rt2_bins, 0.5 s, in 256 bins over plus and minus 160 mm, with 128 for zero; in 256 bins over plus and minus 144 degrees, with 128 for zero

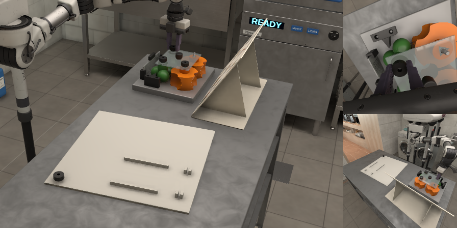R 623 492 1005, 0 0 -100, 99 -11 0, 27. Base. Camera 1216 -1181 1760, -28 81 -52, 93 36 5

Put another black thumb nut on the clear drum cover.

0 129 128 128 128 128 75 254 128 128 128
